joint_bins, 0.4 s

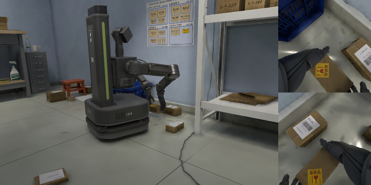R joints 84 12 -121 92 -108 45 -20, 461 59 124, -9 72 -68, 36 -62 -70, 22, tips 57 74 72, 26 105 94, 5 112 100, -17 106 96, -38 90 83. L joints 85 39 -126 114 -129 50 17, 446 110 124, 33 -66 -68, 4 -71 70, 22, tips 57 -74 72, 26 -105 95, 5 -112 100, -17 -105 96, -38 -89 83. Torso joints 57. Base. Camera -638 -1471 673, 49 84 -22, 86 -51 -3

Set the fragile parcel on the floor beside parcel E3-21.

104 129 138 111 114 130 119 21 128 128 128 128 127 128 128 128 128 128 128 128 128 127 128 111 120 127 110 116 119 132 22 128 128 128 128 128 128 128 127 128 128 128 128 128 128 128 129 128 128 128
